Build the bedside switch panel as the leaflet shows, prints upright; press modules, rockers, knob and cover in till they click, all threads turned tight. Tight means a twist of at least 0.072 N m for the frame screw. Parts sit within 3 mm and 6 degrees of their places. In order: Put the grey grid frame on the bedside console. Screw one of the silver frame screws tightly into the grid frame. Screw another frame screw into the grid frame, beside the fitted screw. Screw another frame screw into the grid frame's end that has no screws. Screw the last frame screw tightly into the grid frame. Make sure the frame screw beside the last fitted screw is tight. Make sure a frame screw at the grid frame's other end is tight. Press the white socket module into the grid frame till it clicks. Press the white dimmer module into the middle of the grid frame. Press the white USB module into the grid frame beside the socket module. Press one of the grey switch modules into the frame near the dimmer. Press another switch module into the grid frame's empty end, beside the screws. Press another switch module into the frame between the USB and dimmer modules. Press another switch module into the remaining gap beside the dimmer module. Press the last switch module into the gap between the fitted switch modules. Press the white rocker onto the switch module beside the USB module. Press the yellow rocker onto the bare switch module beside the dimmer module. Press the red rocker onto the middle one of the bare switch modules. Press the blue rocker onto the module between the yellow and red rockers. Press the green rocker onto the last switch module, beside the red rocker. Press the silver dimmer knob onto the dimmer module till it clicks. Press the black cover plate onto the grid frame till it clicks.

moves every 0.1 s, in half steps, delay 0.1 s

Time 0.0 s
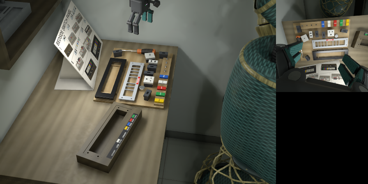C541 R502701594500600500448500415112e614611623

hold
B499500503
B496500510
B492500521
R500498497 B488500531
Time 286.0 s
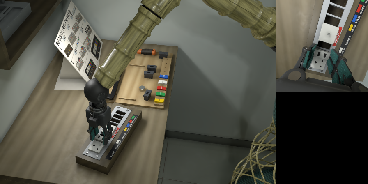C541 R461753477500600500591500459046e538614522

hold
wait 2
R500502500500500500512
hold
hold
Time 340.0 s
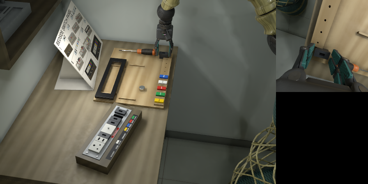C541 R534758630501600500401501515046e570592590

R501500498500500500490
R501494498500500500490
R501486498500500500490
R501472498
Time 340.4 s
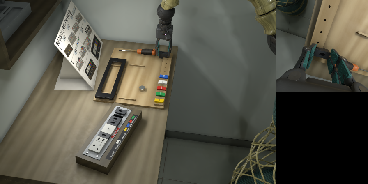C541 R534757630501600500401501515046e570592590

R501458498
R496446489500494500500
R490438474500484500500
R480450454500468500500e526466467
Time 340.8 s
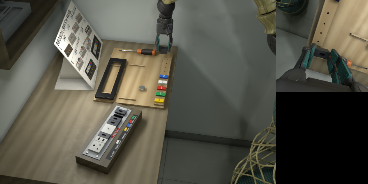C541 R533746627501600500400500509046e575584583

R468474431500454500500e514480476
R457492413500440500500e500490474
R451500398500430500500e494494475
R447500387500424500500
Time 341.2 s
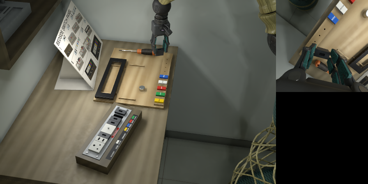C541 R526743612501600501404501472046e577581578

R448498385499422502500
R447498387499424502500
R445498388497424500500
R445498385497422500500
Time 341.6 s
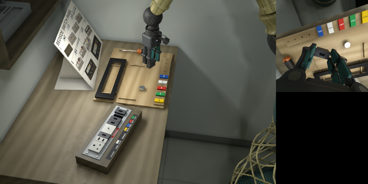C541 R514743587500600501436501424046e573581571

R447498387499422502500
R448498388499424502500
R447498387499424502500e474520497
R447500387497422500500e469524501
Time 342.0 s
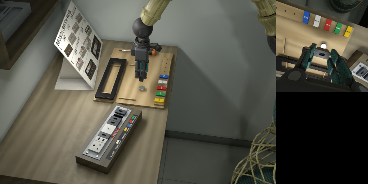C541 R502743563500600501490501401046e568583566

R445500388497424500500e464528497
R445498388499424502500e462532496
R447498387499424502500
R448500388497424500500
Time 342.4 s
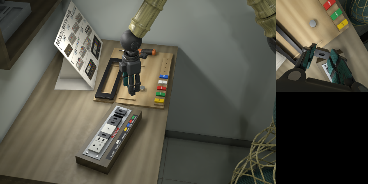C541 R490743538500600501547501412046e561589564

R449500396498428499500
R455500409499436502500
R466500427499452502500
R478498450499466502500
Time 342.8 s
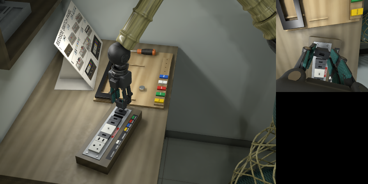C541 R479743517500600500584500446046e551598561

R487498472499480502500
R493506487499490502500
R499518494
R501520498
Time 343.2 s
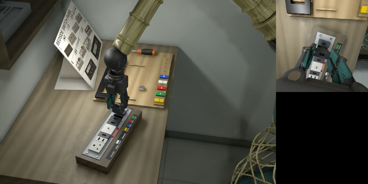C541 R476745511500600500591500459046e547602559

R500514500
R500506500
hold
hold
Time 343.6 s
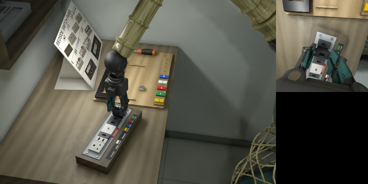C541 R476747511500600500591500458046e546603559

R501508498
R501516498
R500516500
R500508500
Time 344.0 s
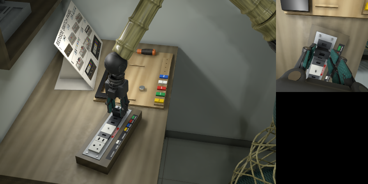C541 R476749511500600500591500458046e546604558

R501504498
R501506498
R500508500
R500506500
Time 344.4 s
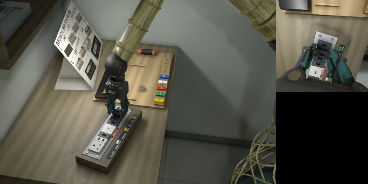C541 R476751511500600500591500458046e545605557

R500504500
hold
hold
R500504500
R500506500
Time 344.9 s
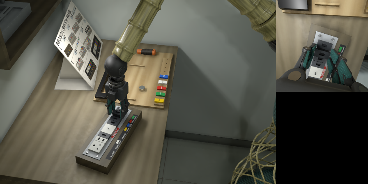C541 R476751511500600500591500458046e544605557

R500508500
R500512500
R500512500
R500508500
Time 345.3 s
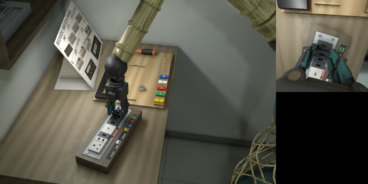C541 R476753511499600500591500458046e544606557

R500504500
R500504500500500500500
hold
hold
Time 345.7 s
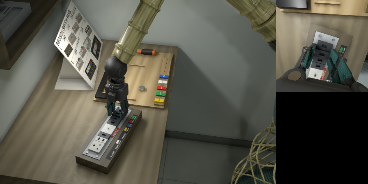C541 R476753511500600500591500458046e543606557

R500504500500500500512
hold
hold
hold
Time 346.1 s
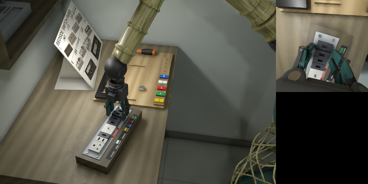C541 R476754511500600500591500458059e543607557

R501492498
R501482498
R493482502
R481488508
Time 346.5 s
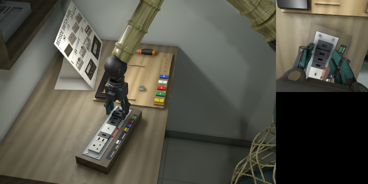C541 R476751511500600500591500458058e544605557

R472496513
R465502516
R473512512e486524512
R485522506
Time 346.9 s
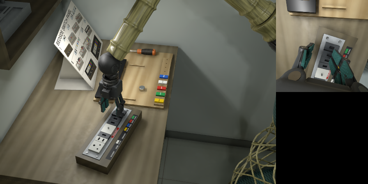C541 R470751514500600500591500458058e543608559

R496526502
R499528502
R496532502502500501500
R498526503
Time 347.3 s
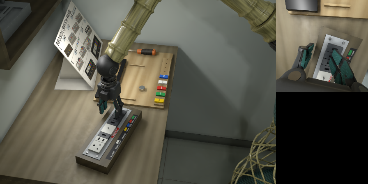C541 R469754514501600499591498458060e540612560

R499528502
hold
hold
hold
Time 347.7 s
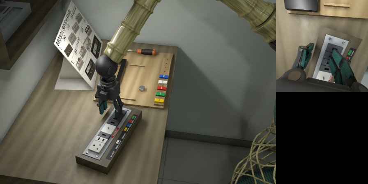C541 R469754514503600499591497459060e540613561

R498508503503500505493
R498492503
R499476502
R503466500502502507500
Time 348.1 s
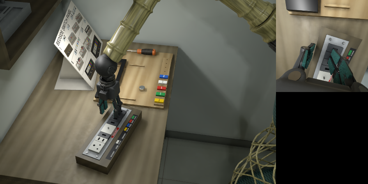C541 R468753514502600499591498458053e540612561

R512478507502514504500
R522498520502530501500
R536506536500550500500
R548502548500568500500
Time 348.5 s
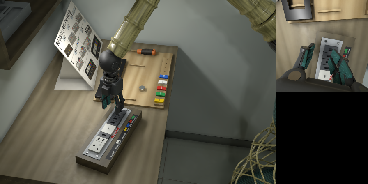C541 R472750518500600500583500444053e544606560

R563496560500584500500
R570498566500594500500e539450483
R571500569500596500500
R571502571500598497500
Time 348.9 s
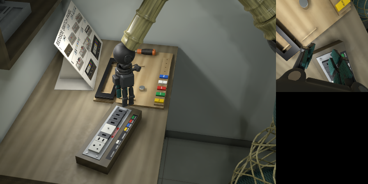C541 R488750533499600500522500402053e554593555

R571500569500596497500
R574498568501598498500
R574500568501598498500
R571500569501598498500
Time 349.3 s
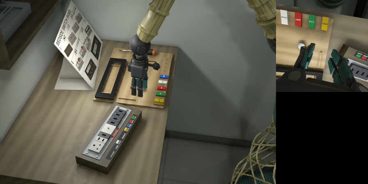C541 R504750548500600499449499414053e561586550

R570500570501596498500
R571500569501596498500
R570500566500594500500
R565500564500588500500
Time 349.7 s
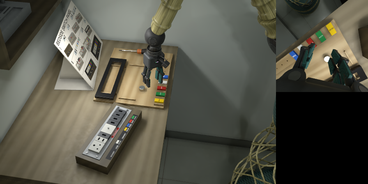C541 R518750562499600500407499463053e565583548

R553500552501574498500
R539502538501554498500
R527512524501534498500
R514520514501520498500
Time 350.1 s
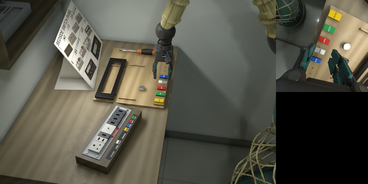C541 R529751572499600500401499515053e567581550

R506520505
R502512501
R501504498500500500500
hold
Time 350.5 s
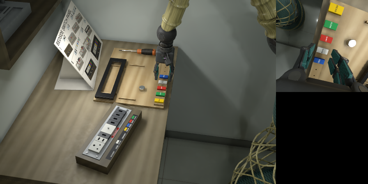C541 R530754574500600500402500519053e565583551

hold
R500514500
R499526502
R497528500
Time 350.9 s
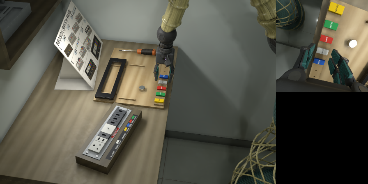C541 R530757574500600500402500519053e562585552

R497522500
R501514498
R501508498
R500506500
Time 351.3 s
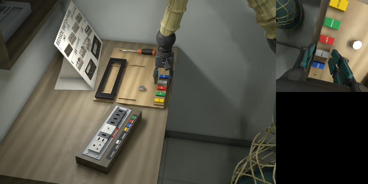C541 R529761574500600500402500519053e560588554

R500504500
hold
hold
R501498498501500498460
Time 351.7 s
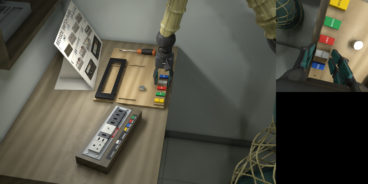C541 R529761574500600500402500519053e559588555

R500500500501500498460
R498500499500500500460
R500500500499500502460
R500498500
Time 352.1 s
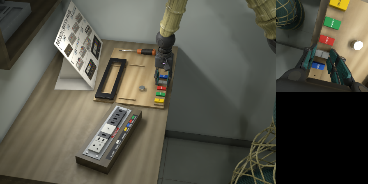C541 R529761574500600500402500519041e559588554

R500492500
R501480498
R501464498
R500452497
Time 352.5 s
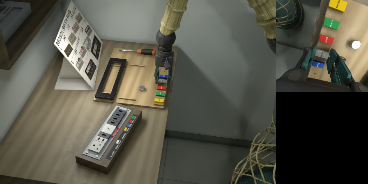C541 R529758574500600500402500519041e561587554

R491444485e538466458
R481442470501502498500e536468444
R467456448501504498500e519482431
R452474432500506500500e501498424
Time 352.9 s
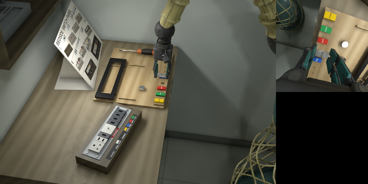C541 R525746567500600501402500520041e569579541

R442490419498506499500
R435496408498506499500
R431500403499508502500
R431500403499508502500
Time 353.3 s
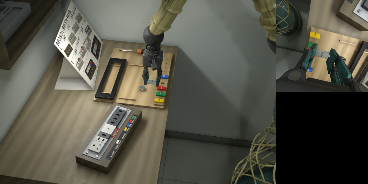C541 R511745548501600501403501526041e566583521

R431500403499506502500
R431500403499506502500
R431498403499508502500
R430498402499508502500
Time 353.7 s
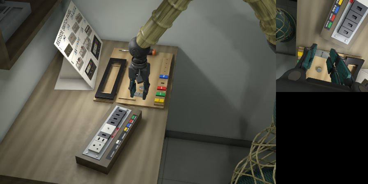C541 R497745529501600501405500530041e564588507

R431500403499506502500
R432500406497508500500
R432498406497508500500
R432500406499506502500
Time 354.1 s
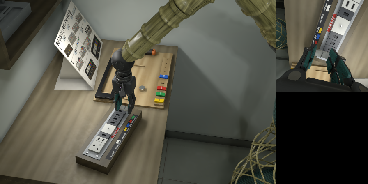C541 R480744506501600500407501536041e561600487

R433500407499506502500
R438500413499506502500
R450498430499506502500e488530480
R462498447e484514508
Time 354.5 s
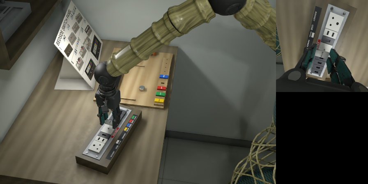C541 R467745487501600500409501540041e559609478

R476498469498502503500e487504513
R487502484499502502500e493504505
R495510491
R498520499
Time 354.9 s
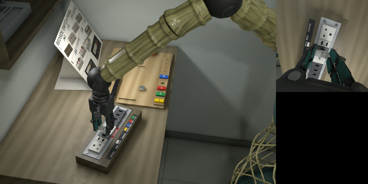C541 R463746482500600500409500542041e556611479

R500518503
R502512501
hold
hold
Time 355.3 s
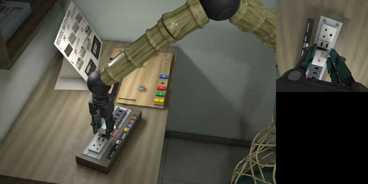C541 R463749482500600500409500541041e555612479

hold
hold
R500506500
R500512500
R499512502
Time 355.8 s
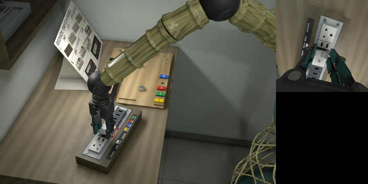C541 R463750482500600500409500541041e554613479

R499508502
R500504500
R501504498
R501504498
